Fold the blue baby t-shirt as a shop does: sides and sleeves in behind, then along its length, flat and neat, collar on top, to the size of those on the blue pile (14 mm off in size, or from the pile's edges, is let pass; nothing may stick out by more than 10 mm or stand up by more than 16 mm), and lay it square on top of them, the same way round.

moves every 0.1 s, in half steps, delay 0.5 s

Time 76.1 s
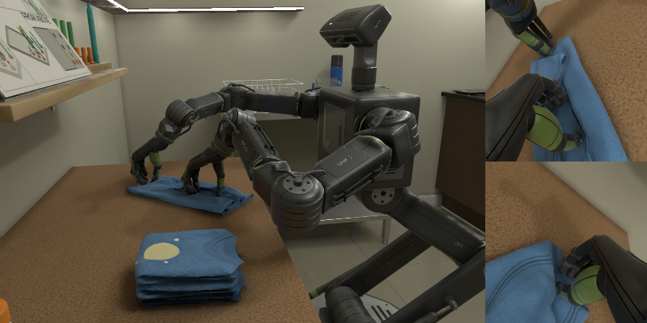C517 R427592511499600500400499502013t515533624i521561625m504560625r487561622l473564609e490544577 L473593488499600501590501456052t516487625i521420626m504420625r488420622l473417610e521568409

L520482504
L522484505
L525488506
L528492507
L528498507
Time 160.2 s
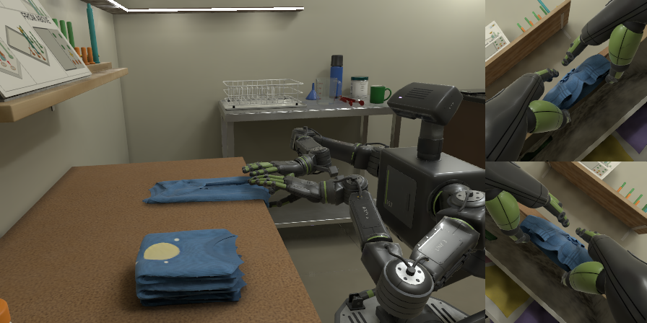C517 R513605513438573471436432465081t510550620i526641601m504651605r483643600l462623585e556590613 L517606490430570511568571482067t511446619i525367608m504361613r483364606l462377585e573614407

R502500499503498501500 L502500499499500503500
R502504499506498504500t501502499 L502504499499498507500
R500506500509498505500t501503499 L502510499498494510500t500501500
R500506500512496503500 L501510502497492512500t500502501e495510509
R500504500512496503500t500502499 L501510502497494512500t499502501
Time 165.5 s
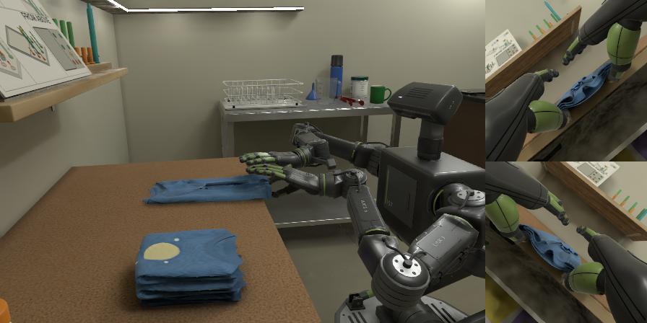C517 R511596513436571472438430465077t512554618i527642599m504651605r483643600l462623585e556585612 L515598489426566509564575484068t511447619i525367608m504361613r483364606l462377585e572610408

Rt499498501
Lt500499499
Rt500499500
Rt501501500
Rt501501499 Lt501499499
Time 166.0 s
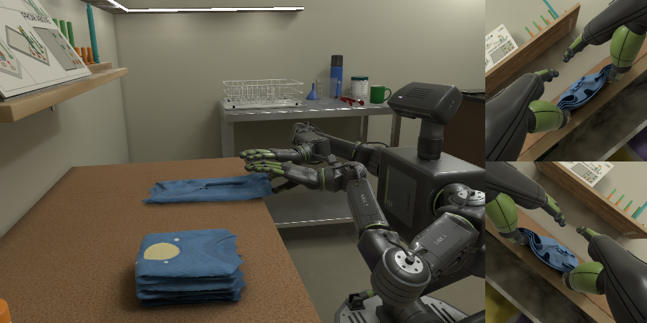C517 R511594513435571471437429468078t512553619i527642599m504651605r483643600l462623585e556585611 L515596489428569511567572484067t513446619i525367608m504361613r483364606l462377585e571608408

Rt501502499
Lt500499499
R500494500t503493506i496472521m500463520r505459522l507487514 L502494499t501509507i496536517m500538512r504534516l507513514
R497486499i494453526m500451521l510478519 L499486498t502510508i496538518l510522520
R495478498t502494504r503468514 L496478500i497532512
R495476498t500499501i498477507r501489502 L494476501t501501501i499513502r501509502
R497480499i500490501m500495500r500494500 L496480500t500499500i500506500m500505500r500505500l501503502
R500488500t500501500i500494500m500496500r500495500l501499501 L499488498i500505500m500505500r500504500
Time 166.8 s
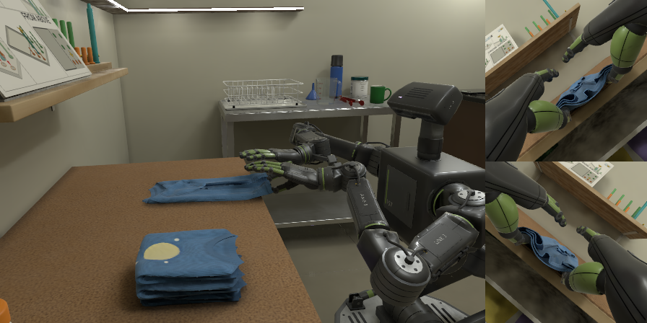C517 R511594513435571471437429468072t513552620i526636605m504643612r484634608l464621588e556585611 L515596489428569511567572484059t513446619i524375614m504370618r484372611l463379588e571608408

Ri500495500m500496500r500494500l501503499 Li500506500m500505500r500504500l501497499
R502498499i500494500m500495500r500494500 Li500506500m500505500r500505500l501497498
Ri500494500m500496500r500494500l500502499 Li500505500m500505500
Ri500494500m500495500r500494500 Li500506500m500505500r500505500
Ri500494500m500495500r500494500 Li500505500m500505500r500505500
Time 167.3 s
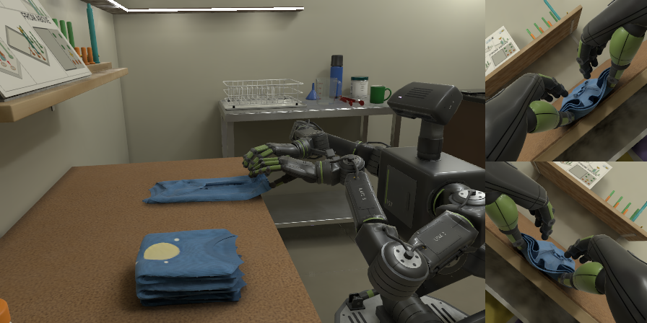C517 R510590513435571471437429468034t515547625i521591625m504601625r488598621l471601604e556582611 L513591489428569511567572484033t515453625i521409625m504401625r487401622l471399604e570605409

Ri500495500m500495500r500494500 Li500505500m500505500r500505500
Ri500495500m500495500r500495500 Li500505500m499505500r500505500
Ri500495500m500495500r500495500 Li500505500m499505500r500505500
Ri500495500m500495500r500495500 Li500505500m500505500r500505500
Ri500495500m500495500r500495500 Li500505500m500505500r500505500
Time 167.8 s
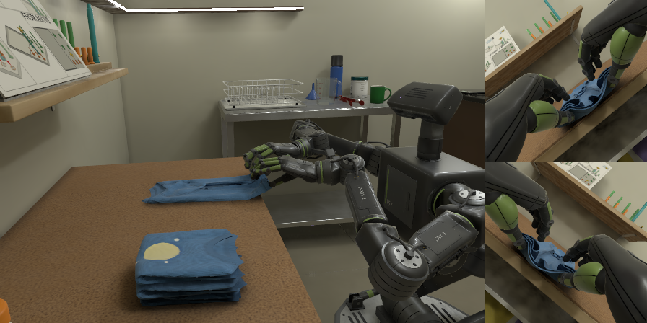C517 R510590513435570471437429468025t515547625i521582625m504593626r488589621l472604602e556582611 L513592489428569511567572484024t515453625i521419625m505409625r488408622l473399604e570605409

Ri500495500m500495500r500495500 Li500505500m500505500r500505500
Ri500495500m500495500r500495500 Li500505500m500505500r500505500
Ri500496500m500495500r500495500 Li500505500m500505500r500505500
Ri500496500m500495500r500495500 Li500505500m500505500r500505500
Ri500496500m500495500r500496500 Li500505500m500505500r500505500
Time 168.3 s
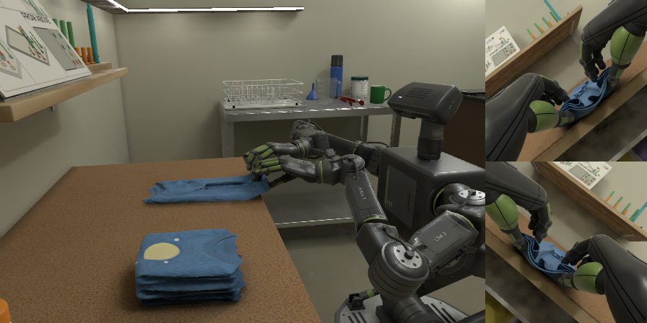C517 R510590512435571471437429468018t515547625i521574625m504585626r488581621l472604602e556582611 L513592489428569511567572484016t515453625i521426625m504417625r488416622l473399604e570606409

Ri500496500m500495500r500495500 Li500505500m500505500r500505500
Ri500495500m500495500r500496500 Li500505500m500505500r500505500
Ri500495500m499495500r500496500 Li500505500m500505500r500505500
Ri500495500m499495500r500496500 Li500506500m500505500r500505500
Ri500494500m500494500r500496500 Li500506500m500505500r500505500
